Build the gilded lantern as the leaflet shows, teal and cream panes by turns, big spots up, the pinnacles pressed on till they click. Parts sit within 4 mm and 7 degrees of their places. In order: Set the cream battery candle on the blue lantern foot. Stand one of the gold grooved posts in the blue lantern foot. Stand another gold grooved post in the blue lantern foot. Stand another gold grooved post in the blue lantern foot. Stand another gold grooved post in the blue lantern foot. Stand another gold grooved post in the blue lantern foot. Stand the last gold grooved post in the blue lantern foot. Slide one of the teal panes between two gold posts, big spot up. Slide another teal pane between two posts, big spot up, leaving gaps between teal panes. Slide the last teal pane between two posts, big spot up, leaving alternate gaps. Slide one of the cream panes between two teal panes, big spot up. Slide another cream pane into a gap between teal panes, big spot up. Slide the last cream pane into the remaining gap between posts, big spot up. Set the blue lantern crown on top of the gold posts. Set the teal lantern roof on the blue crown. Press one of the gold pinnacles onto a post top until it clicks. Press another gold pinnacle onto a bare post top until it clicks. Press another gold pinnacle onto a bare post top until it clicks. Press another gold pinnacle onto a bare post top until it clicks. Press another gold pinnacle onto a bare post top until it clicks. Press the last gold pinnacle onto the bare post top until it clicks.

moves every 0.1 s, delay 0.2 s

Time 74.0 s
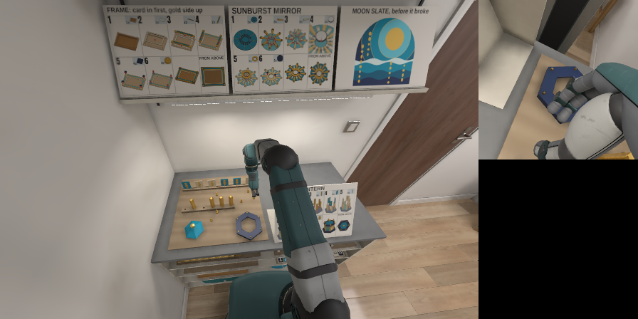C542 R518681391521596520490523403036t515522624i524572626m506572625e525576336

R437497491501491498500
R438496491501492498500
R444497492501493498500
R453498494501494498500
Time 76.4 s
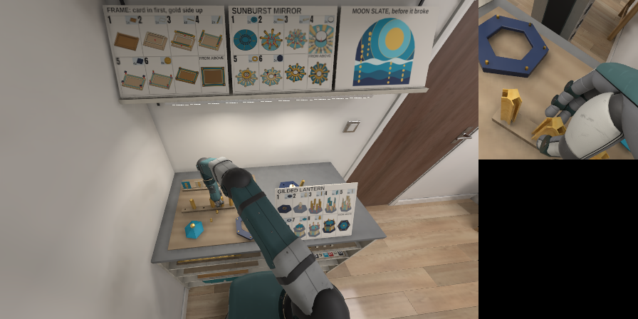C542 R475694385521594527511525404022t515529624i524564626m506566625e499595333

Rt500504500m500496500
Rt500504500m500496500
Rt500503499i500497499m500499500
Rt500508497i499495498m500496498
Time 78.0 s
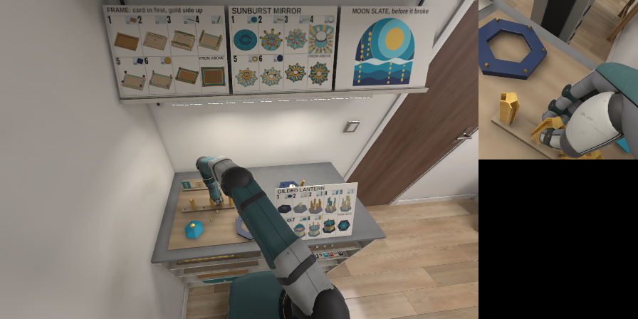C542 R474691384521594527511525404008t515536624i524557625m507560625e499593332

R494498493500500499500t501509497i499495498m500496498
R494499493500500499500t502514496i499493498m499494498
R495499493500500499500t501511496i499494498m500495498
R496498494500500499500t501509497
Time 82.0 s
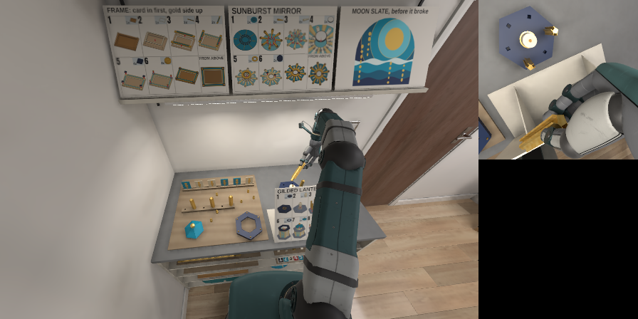C542 R582639395434563458568573503004t515538623i523556625m506558624e567569330

R532555502497535490500
R531558503498534490500
R530559502498532491500
R527558502498530492500
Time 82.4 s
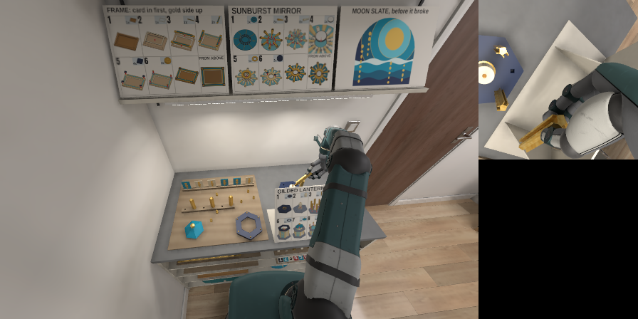C542 R598665397431573495568561460004t515538623i523556625m506558624e575578332

R523554502498527493500
R519547502498522494500
R513533502499515496500
R507520501500509497500
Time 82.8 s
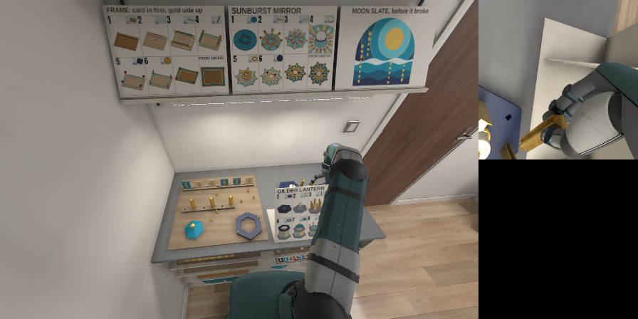C542 R607685398439578513556554437004t515538623i523556625m506558624e582591335

R503509501500505498500t502511496m500495498
Rt502509498i499492498m500497499
R499500500500500500500
Rt502509497i499492497
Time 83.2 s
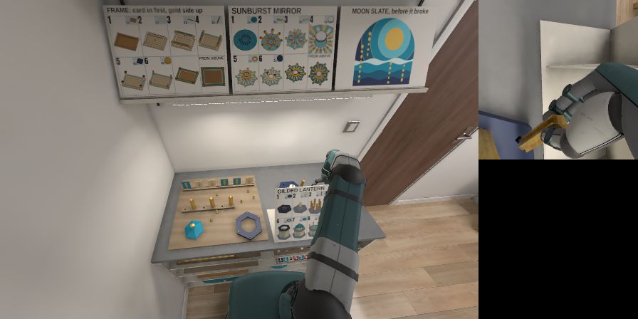C542 R610691399443580518551552432005t515538623i524556625m506558624e583595336

R500500500
R501502500
R501505500499500501500
R501507500498499501500
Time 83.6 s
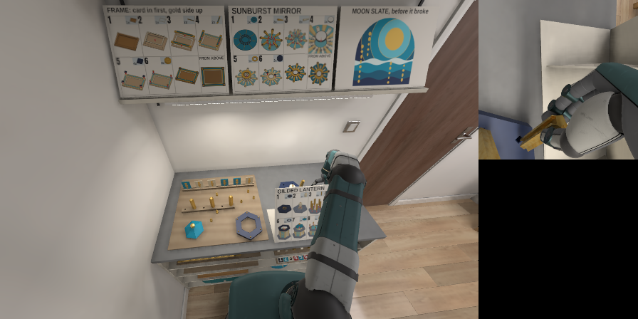C542 R610691399443580518552552432005t515537624i524556625m506558625e583595336

R501508500
R501506500499500501500
R501504500
R500506500
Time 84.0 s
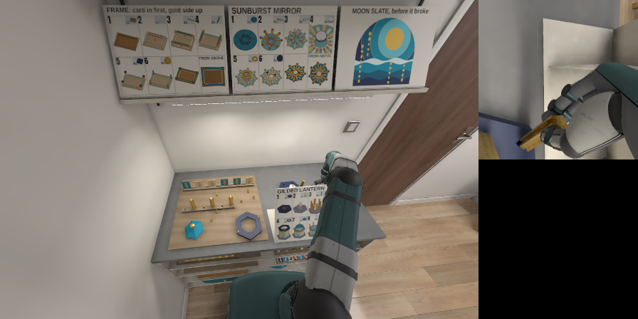C542 R610694399442580516551552431005t515537623i524556625m506558625e584599337

R499507500
R498507500
R498506500
R498504500t503511497i497492497m500496499
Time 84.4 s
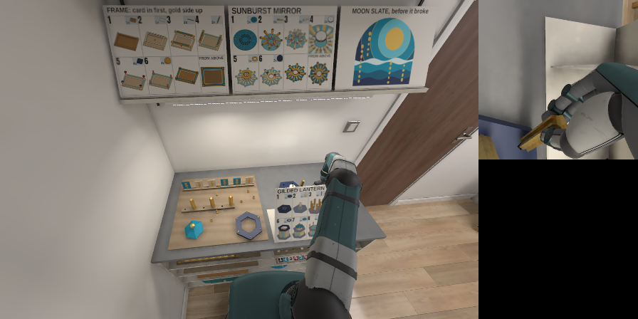C542 R610696399442580516551552431005t515537623i524555625m506558624e584601337

R498503500500500500500t503513496m500496498
Rt503514495i497491496m499495498
Rt503515494i498490496
R498502500t502512496i499492497m500496498
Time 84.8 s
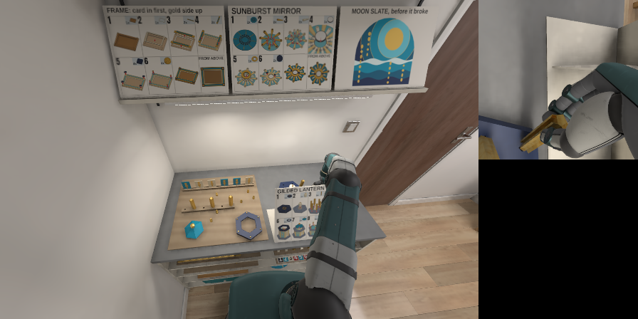C542 R610697399442580516551552431004t515537624i523556625m506557624e584601337

R497500500t501504499i500497499m501499499
R496497500500500499500t500498500i500501500m501501500
R492495501501501499500t500496500i500504500m500503500
R489494501501501498500t500495500i500505500m500505500
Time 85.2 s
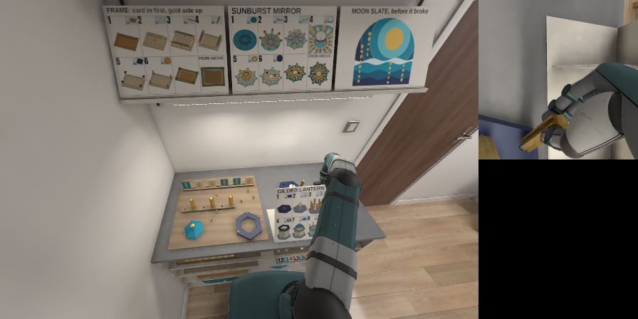C542 R609696399442580517551552431006t515536624i524556625m507558624e583600337

R488494501501501498500
R488493502501501498500i499504500m500502500
R488494502501502498500
R487496501502502498500t500497500i500504500m500503500
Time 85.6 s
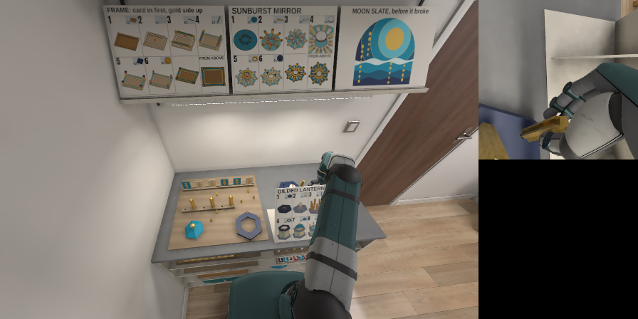C542 R604694400444581519552551431015t515532624i524561625m507562624e580594337

R487497501502501498500m500503501
R486497502502501498500t500497501m500503501
R487498502501502498500
R487500501501502498500t500498500i500501500m500501500
